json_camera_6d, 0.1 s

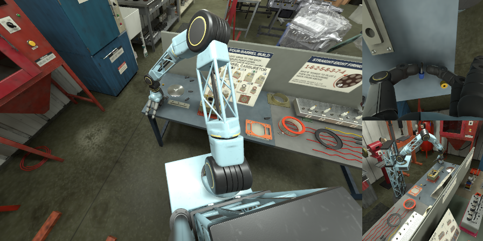R -182 -115 1015, 1 59 81, -49 71 -51, 14, tips 0 -20 158, 30 122 159, 0 18 161, -30 125 157. Base. Camera 1614, 0 -55 -83
{"arm": {"position": [-0.182, -0.115, 1.015], "rotation": [0.874, 0.388, -0.293, -0.486, 0.711, -0.509], "gripper": 0.014, "thumb": [0.000, -0.020, 0.158], "index": [0.030, 0.122, 0.159], "middle": [0.000, 0.018, 0.161], "ring": [-0.030, 0.125, 0.157]}, "base": [0.000, 0.000, 0.000]}

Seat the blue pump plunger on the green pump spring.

{"arm": {"position": [-0.181, -0.116, 1.013], "rotation": [0.865, 0.481, -0.139, -0.479, 0.714, -0.510], "gripper": 0.014, "thumb": [0.000, -0.020, 0.158], "index": [0.030, 0.125, 0.156], "middle": [0.000, 0.018, 0.160], "ring": [-0.030, 0.125, 0.157]}, "base": [0.000, 0.000, 0.000]}
